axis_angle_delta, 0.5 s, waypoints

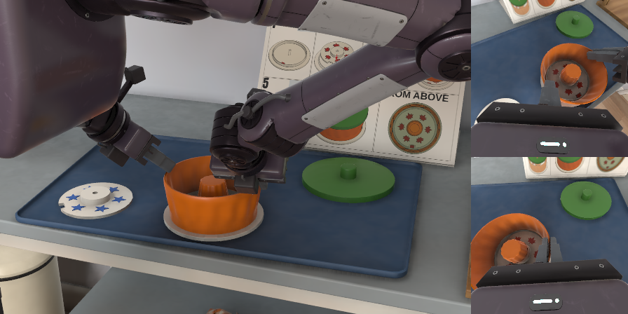R 458 -114 78, 70 19 -69, 27 -96 1, 4. L 410 37 98, 64 -30 -71, -43 -90 0, 0. Base. Camera -477 -595 599, 79 45 -41, 48 -87 -2

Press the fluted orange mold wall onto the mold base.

right position: 0.1 0.0 0.5; rotation: 0.28 0.94 0.22 0.2; gripper: 0.0
left position: -1.0 1.4 1.5; rotation: 0.43 0.90 -0.04 0.2; gripper: 0.0
base: 0.0 0.0 0.0
